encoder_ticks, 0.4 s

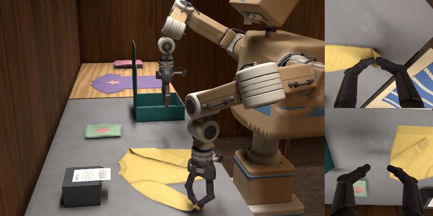R joints 124 26 -112 114 -71 23 86, 360 -199 181, 0 0 -100, 0 100 0, 39, tips 0 -28 146, 0 27 146. L joints 105 46 -124 118 -64 -3 106, 330 315 33, 0 0 -100, -60 80 0, 0, tips 0 0 144, 0 -16 145. Torso joints 459. Base. Camera 560 1200 628, -13 -94 -32, -99 13 0
3462,2340,769,3344,1239,2312,3030,39,0,-28,146,0,27,146,3246,2570,638,3395,1315,2014,3256,0,0,0,144,0,-16,145,459,0,0,2048

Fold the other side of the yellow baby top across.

3462,2340,769,3344,1239,2311,3030,39,0,-29,146,0,28,146,3286,2539,669,3428,1283,2056,3260,0,0,-23,129,0,20,124,459,0,0,2048
